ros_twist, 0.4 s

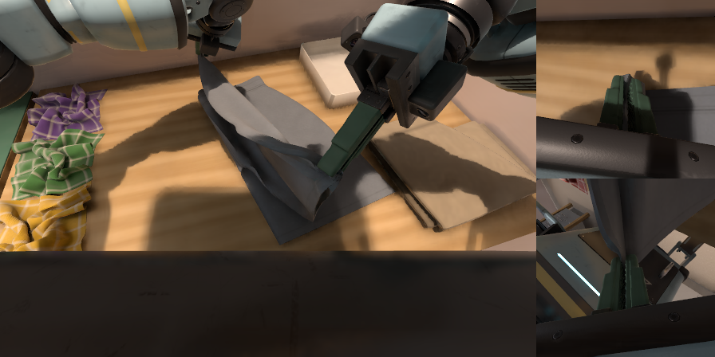R 318 -70 1031, -57 52 -63, 27 -61 -75, 4. L 691 152 939, 52 43 -74, 21 -90 -38, 7. Base. Head 0 62. Camera 202 0 1215, 47 0 -88, 0 -100 0

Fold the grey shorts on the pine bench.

right_twist: {linear: {x: -0.055, y: 0.130, z: 0.124}, angular: {x: 0.21, y: 0.21, z: 0.14}}
right_gripper: {position: 0.001}
left_twist: {linear: {x: -0.038, y: 0.091, z: 0.055}, angular: {x: 0.04, y: 0.01, z: 0.02}}
left_gripper: {position: 0.004}
cmd_vel: {linear: {x: 0.000, y: 0.000}, angular: {z: 0.000}}
head: {pan: 0.00, tilt: 0.00}
